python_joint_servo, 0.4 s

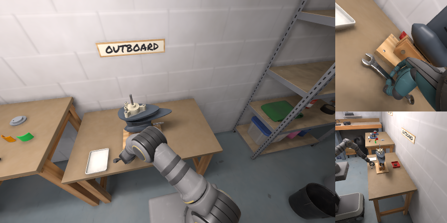R joints -37 61 4 92 -91 29 130, 485 266 12, 0 0 -100, 99 -15 0, 3, tips 15 27 90, 15 48 91, 5 37 54. Torso joints 541. Base. Head -12 44. Camera 20 143 817, 70 -15 -69, -21 -98 0
arm.servo_j([-0.645, 1.060, 0.066, 1.608, -1.588, 0.509, 2.277])
arm.gripper.move(0.003)
arm.move_thumb(0.015, 0.027, 0.090)
arm.move_index(0.015, 0.048, 0.091)
arm.move_middle(0.005, 0.037, 0.054)
torso.move(0.541)
base.move(0.000, 0.000, 0.000)
head.move(-0.208, 0.768)

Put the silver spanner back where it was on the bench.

arm.servo_j([-0.630, 0.986, 0.082, 1.651, -1.539, 0.519, 2.213])
arm.gripper.move(0.000)
arm.move_thumb(0.015, 0.031, 0.089)
arm.move_index(0.016, 0.046, 0.090)
arm.move_middle(0.005, 0.037, 0.055)
head.move(-0.207, 0.767)
